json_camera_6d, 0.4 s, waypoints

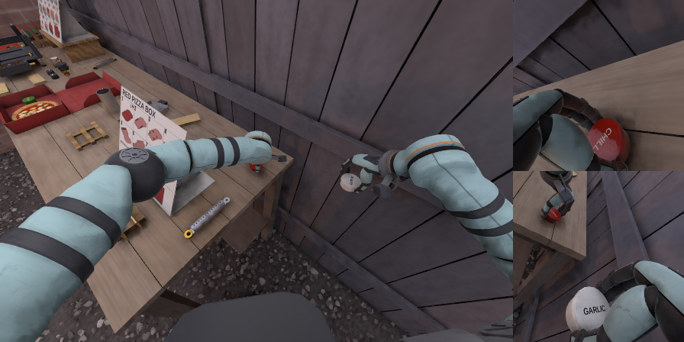R 252 27 508, -2 63 78, -31 -74 60, 39, tips 14 11 104, 18 64 106, 4 62 105. L -2 -26 708, -2 63 77, 14 77 -62, 45, tips 13 -10 105, 18 -67 105, 3 -68 105. Base. Head -8 44. Camera 552, 1 -63 -78
{"right": {"position": [0.252, 0.027, 0.508], "rotation": [-0.952, 0.228, -0.206, -0.307, -0.743, 0.595], "gripper": 0.039, "thumb": [0.014, 0.011, 0.104], "index": [0.018, 0.064, 0.106], "middle": [0.004, 0.062, 0.105]}, "left": {"position": [-0.002, -0.026, 0.708], "rotation": [0.991, -0.095, 0.099, 0.136, 0.769, -0.624], "gripper": 0.045, "thumb": [0.013, -0.010, 0.105], "index": [0.018, -0.067, 0.105], "middle": [0.003, -0.068, 0.105]}, "base": [0.000, 0.000, 0.000], "head": [-0.138, 0.769]}

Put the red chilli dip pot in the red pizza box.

{"right": {"position": [0.252, 0.027, 0.508], "rotation": [-0.952, 0.228, -0.206, -0.307, -0.743, 0.595], "gripper": 0.024, "thumb": [0.015, 0.026, 0.102], "index": [0.017, 0.052, 0.104], "middle": [0.004, 0.057, 0.104]}, "left": {"position": [-0.002, -0.026, 0.708], "rotation": [0.991, -0.094, 0.099, 0.136, 0.769, -0.624], "gripper": 0.024, "thumb": [0.015, -0.040, 0.098], "index": [0.017, -0.048, 0.101], "middle": [0.003, -0.059, 0.103]}, "base": [0.000, 0.000, 0.000], "head": [-0.138, 0.769]}
